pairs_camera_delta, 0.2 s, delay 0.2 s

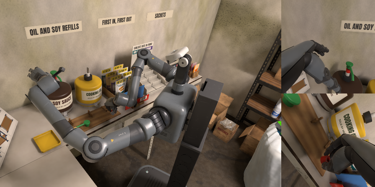R -189 116 1385, 11 59 80, -82 -41 41, 16, tips 17 28 124, 25 62 125, 6 58 125, -13 40 61. L -498 -89 1069, -10 9 99, 85 52 4, 96, tips 17 13 122, 29 -106 123, 6 -107 125, -18 -107 121. Base. Camera 957, 11 -81 -57

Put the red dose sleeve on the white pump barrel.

R: position x=-6 y=-86 z=-41 rotation rx=+0.6 ry=-4.6 rz=-3.1 grip=-15 thumb thumb_x=+1 thumb_y=+12 thumb_z=-3 index index_x=-1 index_y=-7 index_z=-2 middle middle_x=+0 middle_y=-7 middle_z=-3 ring ring_x=+0 ring_y=+1 ring_z=-3 | L: position x=+1 y=+0 z=+0 | base forward=+0 left=+0 turn_left=+0.0
